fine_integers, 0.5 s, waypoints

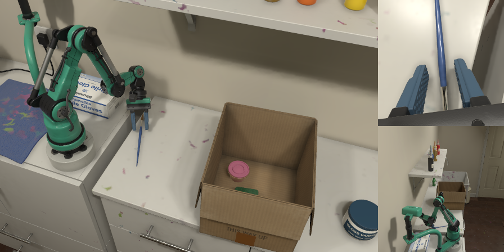R 229 6 22, -19 -54 -82, -94 34 0, 30. Camera 24 -816 867, 30 64 -71, 91 -42 0
22866,630,2155,14939,-21342,4705,3001

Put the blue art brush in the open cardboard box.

22701,409,1564,14952,-21352,4696,2
